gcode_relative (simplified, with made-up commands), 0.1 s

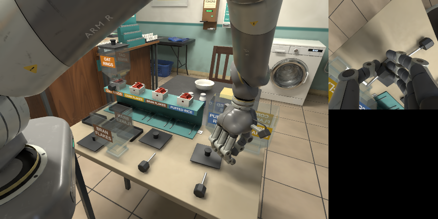R 620 42 89, 0 1 -100, -100 4 0, 15, tips 0 -19 175, 30 15 176, 0 19 178, -30 22 179. Base. Camera 224 -300 512, 35 80 -48, 91 -40 0

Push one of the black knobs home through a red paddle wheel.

G91 G1 X-11.6 Y17.2 Z8.1 A0.1 B0.0 C-0.9 S0.0
